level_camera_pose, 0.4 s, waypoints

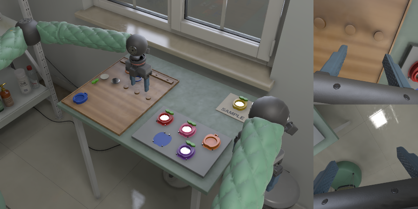R 240 727 528, 0 100 0, 57 0 -82, 110. L -97 909 1128, 0 100 0, 79 0 -61, 67. Camera 995, -2 67 74, 100 2 0
R560682382500600500557500418110 L476727532500600500579500439067

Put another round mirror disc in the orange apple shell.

R560681382500600500557500418110 L446729561500600500579500439067
